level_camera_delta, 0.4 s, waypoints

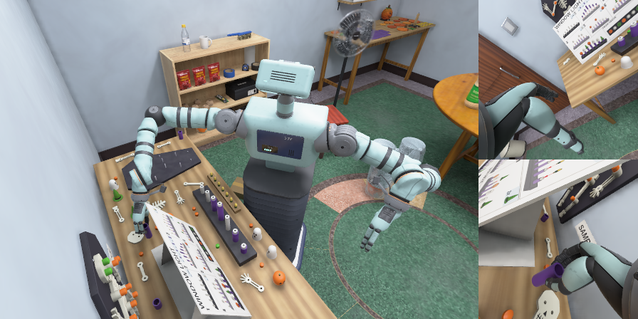R -379 861 612, 0 100 0, -14 0 -99, 19, tips 13 24 104, 20 56 105, 6 54 105. L 389 706 463, 0 100 0, 68 0 73, 81, tips 13 10 103, 18 -89 104, 3 -90 105. Base. Camera 957, -1 65 76, 100 2 0

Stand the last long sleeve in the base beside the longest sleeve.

R549469563499474500486t500506499i500497500m500498499 L500500500 B500500500
